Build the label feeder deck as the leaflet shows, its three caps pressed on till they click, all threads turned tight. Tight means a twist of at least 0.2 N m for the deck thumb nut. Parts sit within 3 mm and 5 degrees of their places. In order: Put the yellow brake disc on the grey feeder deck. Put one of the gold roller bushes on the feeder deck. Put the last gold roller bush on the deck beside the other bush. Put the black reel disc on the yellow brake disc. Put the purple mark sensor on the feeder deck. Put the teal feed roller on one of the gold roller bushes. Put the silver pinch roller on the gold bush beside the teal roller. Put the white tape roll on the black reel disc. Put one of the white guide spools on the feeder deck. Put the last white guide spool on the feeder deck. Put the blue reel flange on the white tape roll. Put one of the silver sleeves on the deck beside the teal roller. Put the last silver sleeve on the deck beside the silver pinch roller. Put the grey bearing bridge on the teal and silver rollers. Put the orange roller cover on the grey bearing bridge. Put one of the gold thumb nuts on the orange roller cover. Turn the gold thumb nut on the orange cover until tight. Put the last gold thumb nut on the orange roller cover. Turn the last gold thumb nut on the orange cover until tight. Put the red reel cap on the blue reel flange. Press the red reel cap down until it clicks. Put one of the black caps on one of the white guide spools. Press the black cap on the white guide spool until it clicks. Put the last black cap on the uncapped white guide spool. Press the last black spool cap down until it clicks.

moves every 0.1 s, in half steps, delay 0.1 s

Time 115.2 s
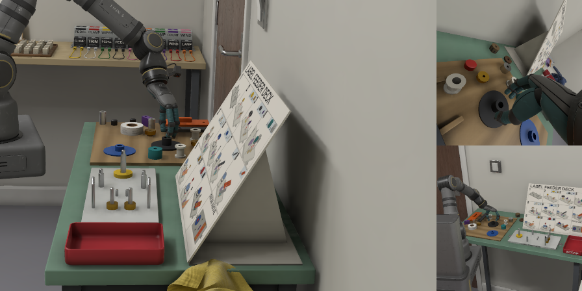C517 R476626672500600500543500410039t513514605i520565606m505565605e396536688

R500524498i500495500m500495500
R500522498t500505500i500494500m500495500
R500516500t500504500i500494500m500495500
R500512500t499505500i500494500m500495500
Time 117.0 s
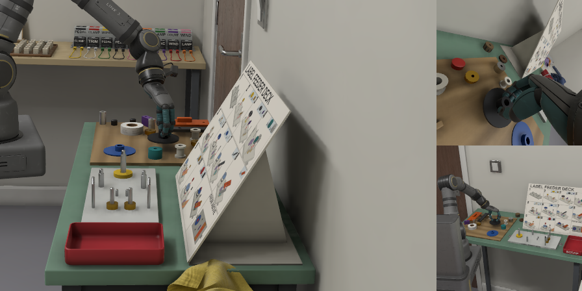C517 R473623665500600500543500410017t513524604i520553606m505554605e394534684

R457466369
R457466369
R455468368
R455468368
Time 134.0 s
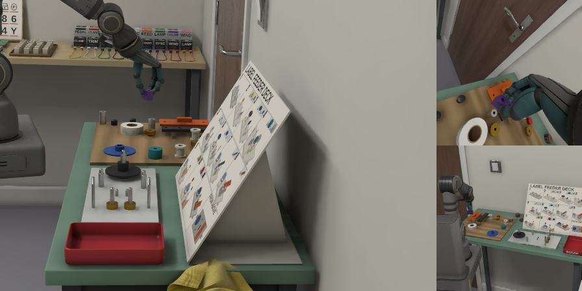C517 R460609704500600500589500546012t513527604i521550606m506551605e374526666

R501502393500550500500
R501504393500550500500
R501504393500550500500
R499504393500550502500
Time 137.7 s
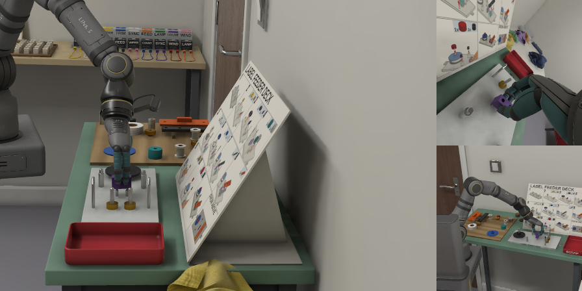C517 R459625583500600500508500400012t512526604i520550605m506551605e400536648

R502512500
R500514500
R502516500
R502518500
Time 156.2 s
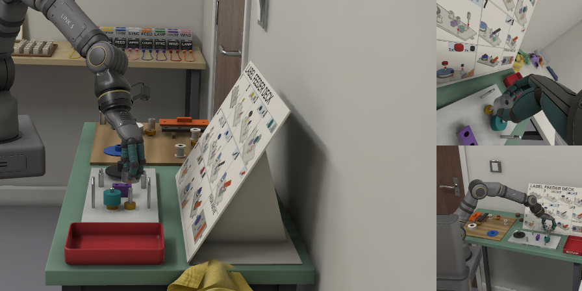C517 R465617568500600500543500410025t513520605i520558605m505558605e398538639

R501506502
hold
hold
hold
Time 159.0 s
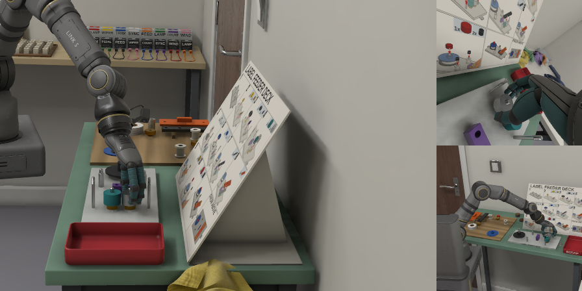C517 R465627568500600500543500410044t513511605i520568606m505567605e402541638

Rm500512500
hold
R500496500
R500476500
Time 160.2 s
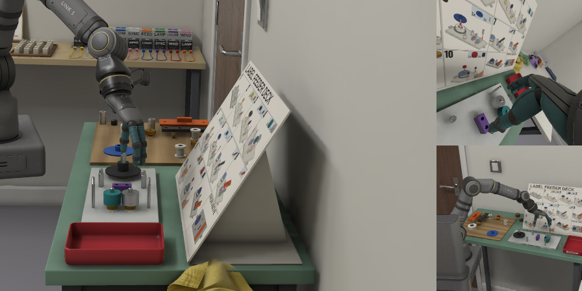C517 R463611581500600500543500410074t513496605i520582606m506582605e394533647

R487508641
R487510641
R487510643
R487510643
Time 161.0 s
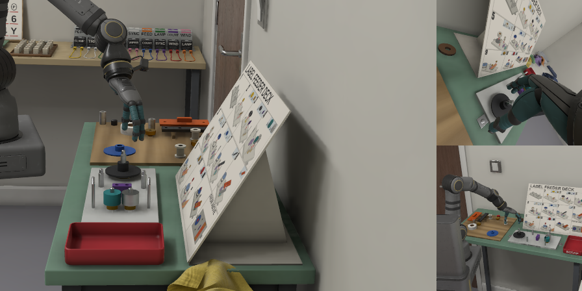C517 R459613626500600499543499410074t513496605i520582606m506582605e379527663

R487510641
R489510641
R489510641
R487510643
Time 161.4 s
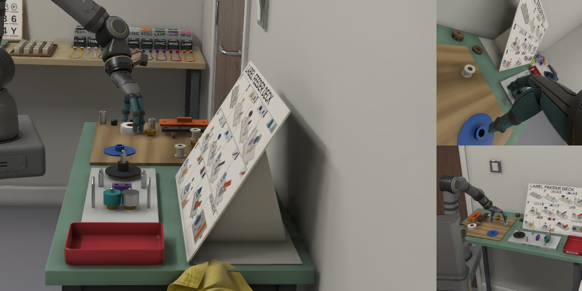C517 R456615652500600499543499410074t513496605i520582606m506582605e376527666

R487508641
R487510641
R488512639
R490516631e557512518
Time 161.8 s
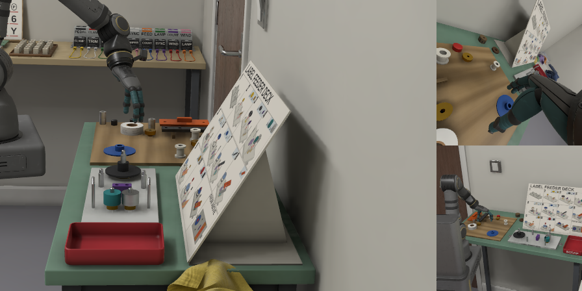C517 R454617676500600499543499410074t513496605i520582606m506582605e380527669

R488520619
R492526593
R495530567
R498524536
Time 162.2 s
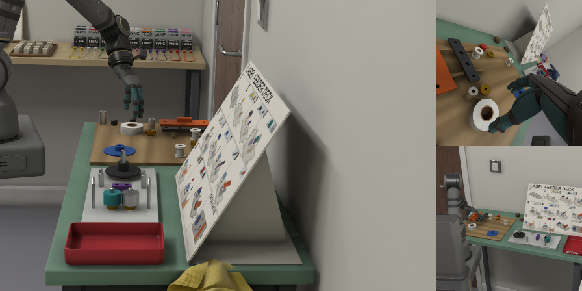C517 R452619694500600499543499410074t513496605i520582606m506582605e390530672

hold
hold
hold
R502512499t500502500i500499500m500497500
R502524499t500504500i500496500m500495500
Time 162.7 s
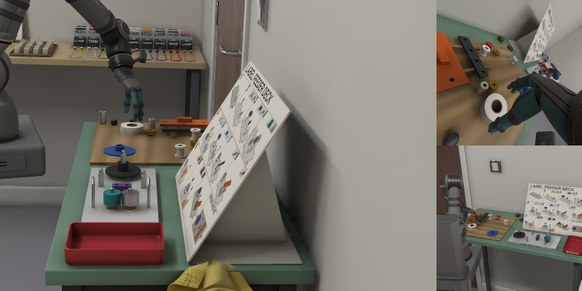C517 R451623699500600500543500410074t513496605i520582606m506582605e394531674

R500532500m500495500
R500532500t500503500i500497500m500495500
R500530500t500503500i500497500m500495500
R500526498t500503500i500497500m500495500
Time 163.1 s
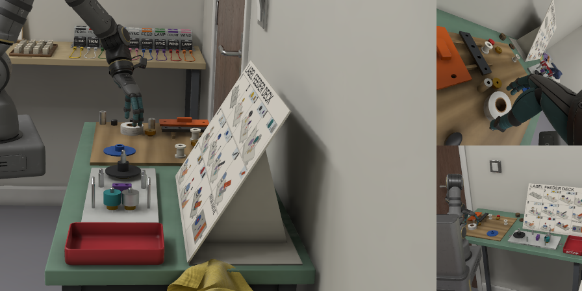C517 R452626699500600500543500410066t513500605i520578606m505577605e396532675

R500520498t500503500i500497500m500495500
R500514498t500503500i500497500m500495500
Rt500503500i500497500m500495500
Rt500503500i500497500m500501500
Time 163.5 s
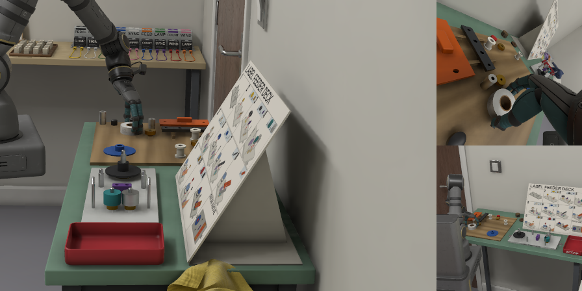C517 R451630698500600500543500410058t513503605i520575606m505572605e399533676

Rt500498500i500497500
Ri500497500
Ri500496500
hold
Rt500498500i500496500
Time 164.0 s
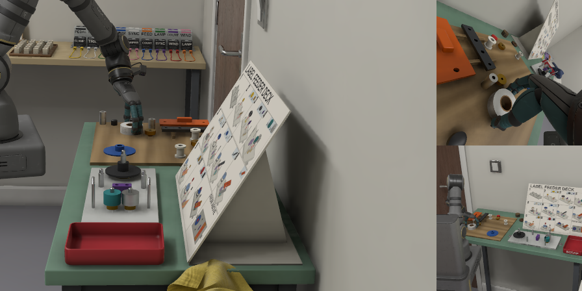C517 R451631698500600500543500410056t513502605i520570606m505572605e399534676

R502496500t500502500i500499500m500498500
R502476500t500507500i499498499m500496499
R500452498t500512500i499497499m500494499
R501428486t500510500i499496499
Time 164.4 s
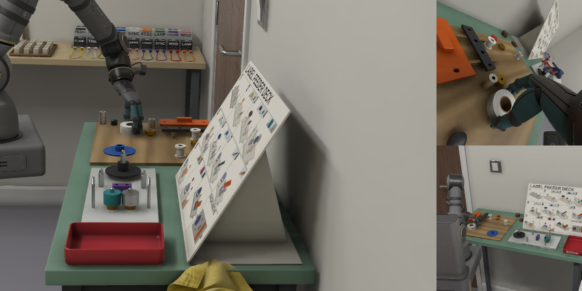C517 R452630699500600500543500410055t513503605i520569606m505570605e399533676

R502420467t501510500i500493500m500495500
R503432435t501510500i500492500m500494500
R505452402
R507470376
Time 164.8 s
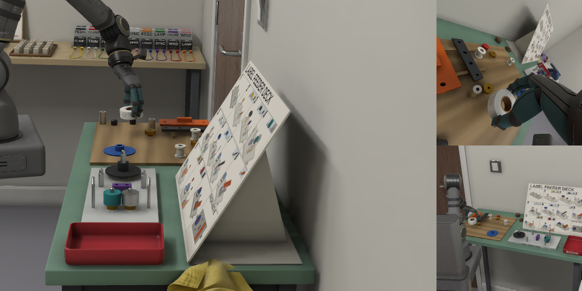C517 R452618694500600500543500410052t513504605i520568605m505569605e389529672

R508482362
R509488356
R507490356
R507490356
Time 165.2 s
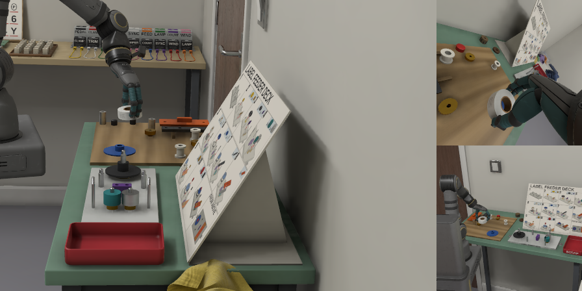C517 R453614673500600500543500410052t513504605i520568606m506568605e378527669

R507488356
R507490356
R507490356
R507490356
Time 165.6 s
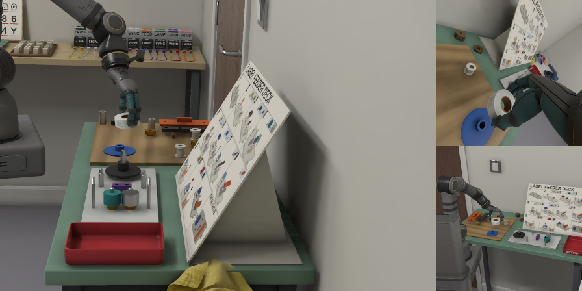C517 R454613648500600500543501410052t513504605i520568606m506568605e373526667

R508492360
R507498368
R507508384
R506522415
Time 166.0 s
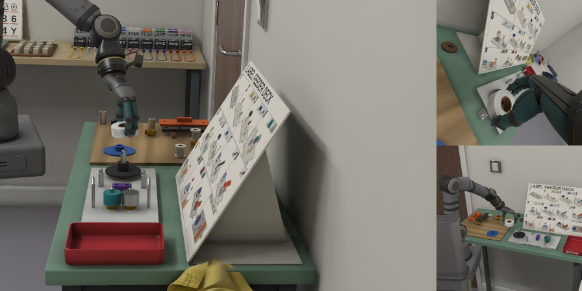C517 R455612625500600500543501410052t513504605i520568606m506568605e375526664

R504532448
R502528476
hold
R500506498
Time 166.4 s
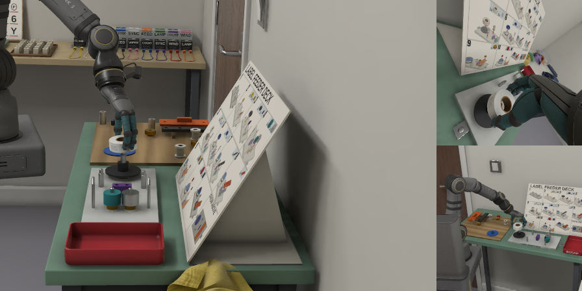C517 R456615614500600500543500410052t513504605i520568606m506568605e381527661

hold
hold
hold
R505498497494500509500
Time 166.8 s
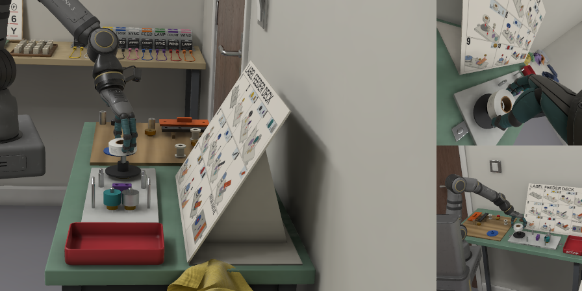C517 R456617613500600500543500410052t513504605i520568606m506568605e381527661

R507498496488500516500
R507498496488500516500
hold
R502500500
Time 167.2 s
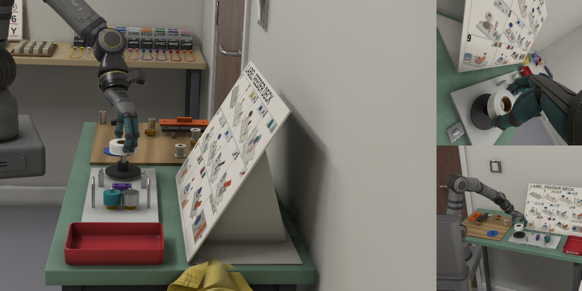C517 R457616612494600495543498410052t513504605i520568606m506568605e384528660

hold
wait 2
R500500500500500502500
R500502500
R502512500
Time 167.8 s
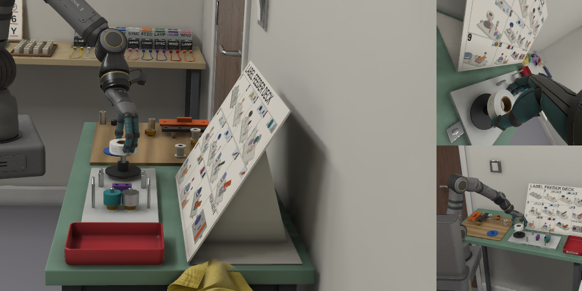C517 R456617612492599494543498410052t513504605i520568606m506568605e384528660

R502524500
R502530500
R500528500502500500500
R500522500
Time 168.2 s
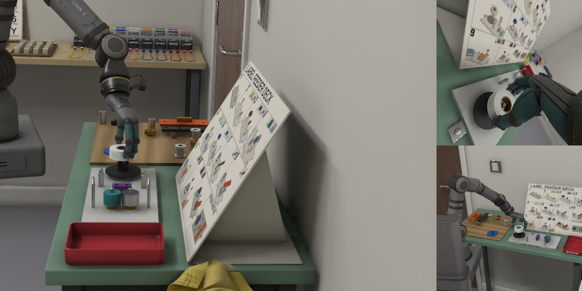C517 R457620612491599494543498410052t513504605i520568606m506568605e386528660

R500518500
R500516500
R502518500
R502522500
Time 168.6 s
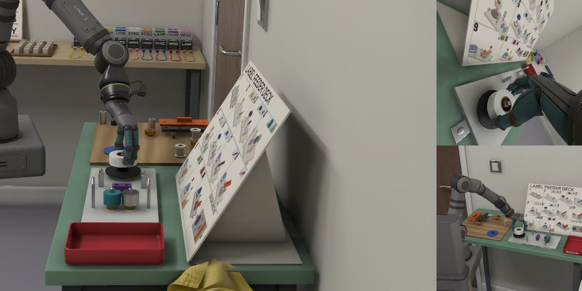C517 R457623612491599495543499410052t513504605i520568606m506568605e388529659

R502524500
R500518500
hold
hold
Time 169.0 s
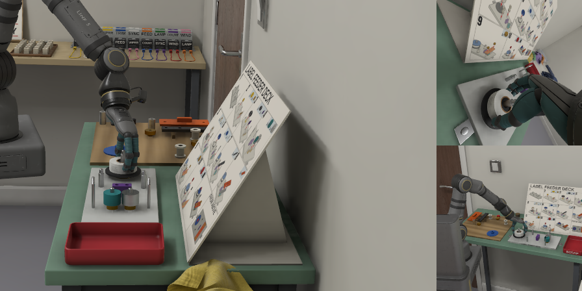C517 R457627612491599495543499410052t513504605i520568606m506568605e391530659

hold
R502500500t500509500i499496500m500497499
Rt500503500i500499500m500499500
Rt500499500i500501500m500501500
Rt500499500i500501500m500501500
Rt500498500i500502500m500502500
Rt500498500i500502500m500503500
Rt500496500i500504500m500504500
Rt500497500i500507500m500507500
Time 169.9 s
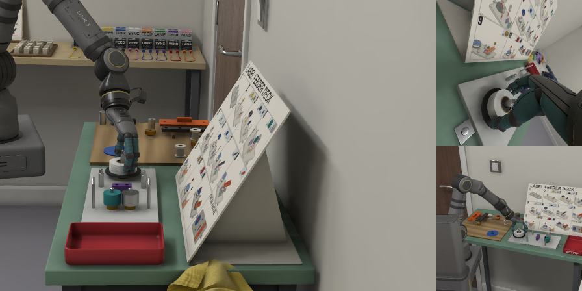C517 R457627612491599495543499410058t513501605i520570606m506571605e391530658

Rt500499500i500507500
Rt500502500
R500496500t500503500
R500476500501500496500
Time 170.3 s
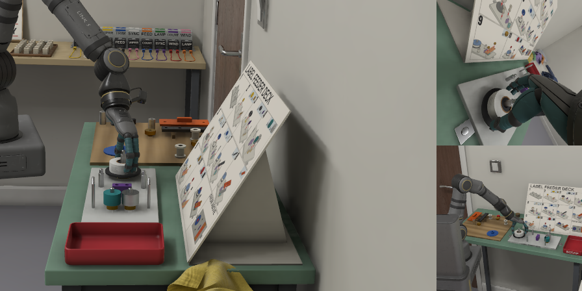C517 R457627612491599495543499410066t513499605i520577606m506577605e391530658

R500452500504500493500t500501500
R503426503506500491500
R509416512506500491500
R528424537506498491500
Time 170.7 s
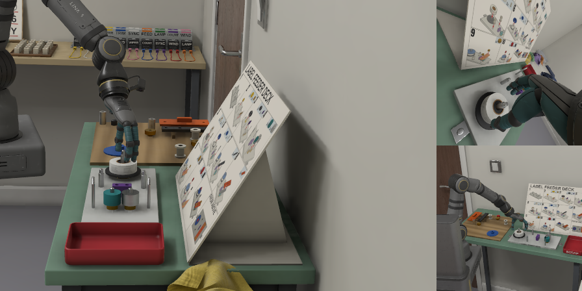C517 R457621613495600496543499410064t513501605i520578606m506577605e386528660

R548442567506496491500
R567462592506494493500
R576476606503494497500
R580484613500492500500
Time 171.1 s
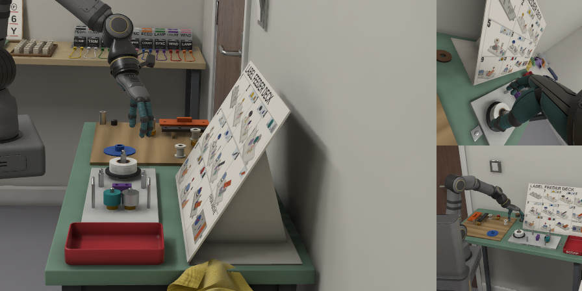C517 R465609624500600500545500411064t513501605i520578606m506577605e382527662

R582488614500492500500
R579492611e557516501
R573498601500494500500
R557512579
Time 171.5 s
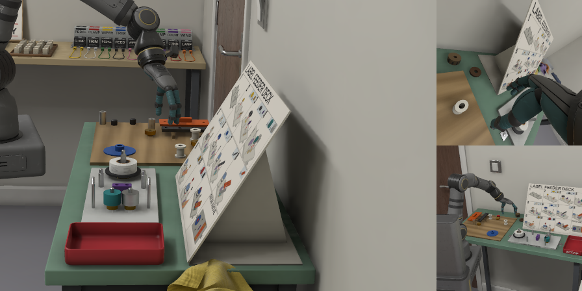C517 R478607643500600500549500413064t513501605i520578606m506577605e390529663

R542522557500496500500
R523520532
hold
R503502503
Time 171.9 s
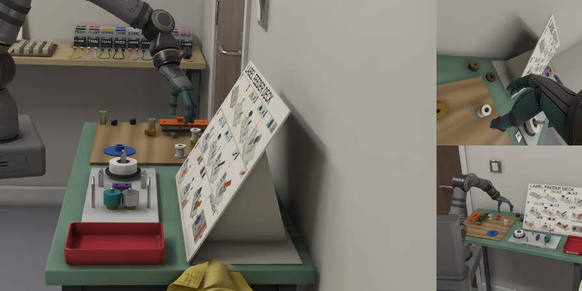C517 R485610652500600499550500413064t513501605i520578606m506577605e398532664

hold
hold
R500514500t500502500i500499500m500497500
R500526500t500504500i500496500m500495500
R500536500t500504500
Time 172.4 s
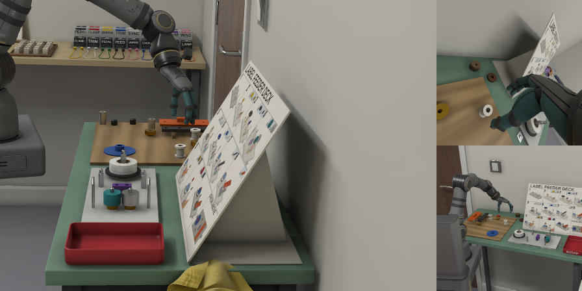C517 R485611653500600500550500413062t513502605i520577606m506576605e398532664

R502536499t500504500i500496500m500495500
R502536499t500504500i500496500m500495500
R500536500t500504500i500496500m500495500
R500534500t500504500i500496500m500495500
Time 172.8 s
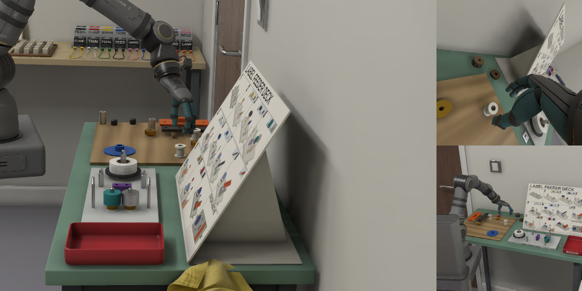C517 R485617652500600500550500413052t513507605i520572606m506570605e401533664

R500532500t500504500i500496500m500495500
R500530498t500504500i500496500m500495500
R500528498t500504500i500495500m500495500
R500526500t500504500i500495500m500495500
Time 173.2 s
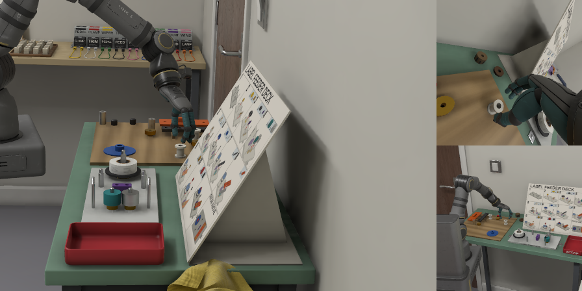C517 R485622652500600500550500413043t513511605i520568606m506564605e403535664

R500524500t500504500i500494500m500495500
R500522500t500504500i500494500m500495500
R500520500t500505500i500494500m500495500
R500518500t500505500i500494500m500495500
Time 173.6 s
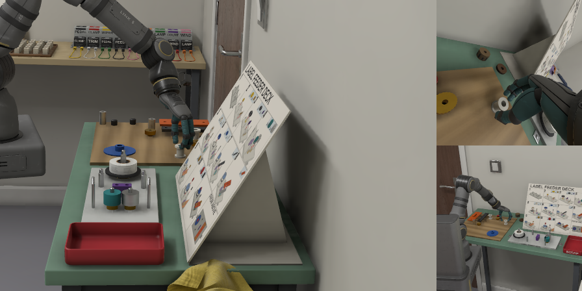C517 R485627652500600500550500414031t513516605i520560606m505558605e405536664

R502514500t500505500i500494500m500495500
R502512499t500505500i500493500m500495500
R500508498t500505500i500493500m500495500
Rt500505500i500493500m500495500
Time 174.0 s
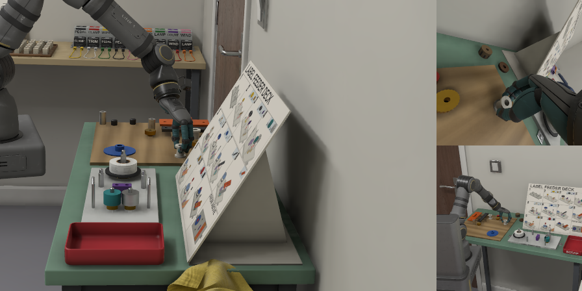C517 R485630652500600500550500414019t513521605i520553606m505552605e406537664

R500502500t500505500i499493500m500494500
Rt500500499i499498499m500494499
Rt500506498i499496498m500499498
Rt501511497i499495498m500498498
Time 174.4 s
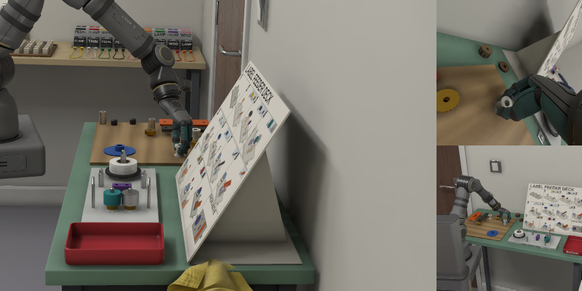C517 R485630652500600500550500413014t513521605i520549606m506547606e407537664

Rt501513497i499495498
Rm499497498
Ri499494498m499496498
Ri499493498
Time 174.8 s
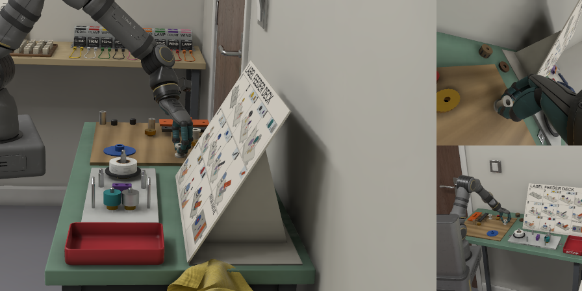C517 R485630652500600500550500413012t512524604i520549606m505548605e407537664

hold
Ri498493498
R500496500
R500476500t502511497
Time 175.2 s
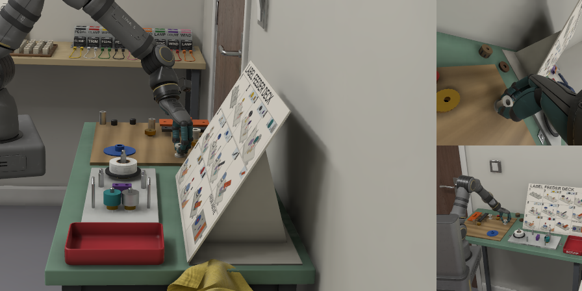C517 R485630652500600500550500413012t512524604i521549606m505548605e407537664

R497452495
R487432478
R472426454
R453436427
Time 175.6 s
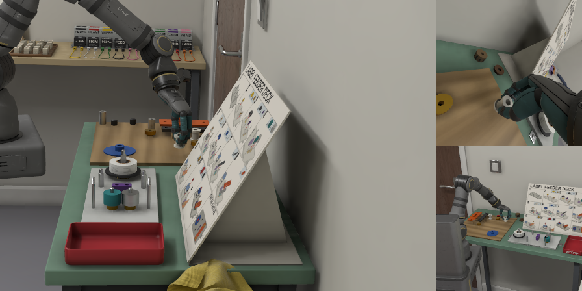C517 R484624652500600500550500413012t512525604i520549606m505548605e403535664

R440450408
R430466395
R426474388
R423480383
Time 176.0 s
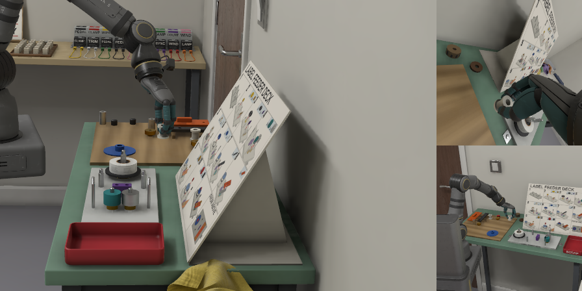C517 R475615638500600500550500414012t512525604i520549606m505548605e391530662

R423480383500500500500
R423480383
R422480385
R426486388
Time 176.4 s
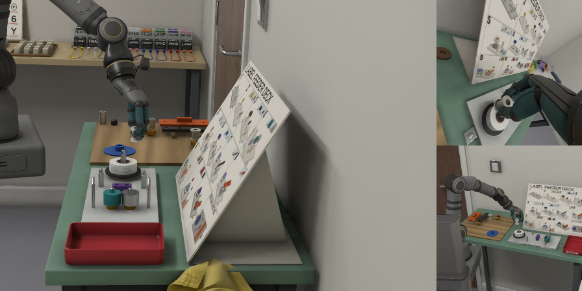C517 R462611618500600500550500414012t512525604i520549606m505548605e381527662

R430496395
R443514410
R456532432
R473546459
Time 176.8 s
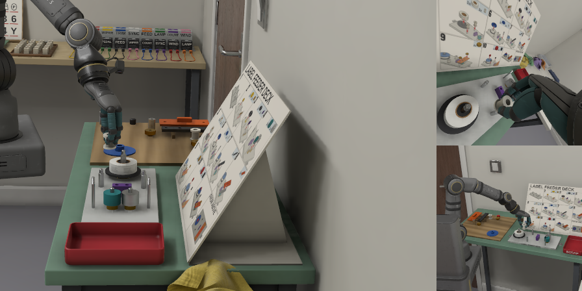C517 R449611599500600500550500414012t512525604i520549606m505548605e377527661

R488548481
R497536493
hold
hold
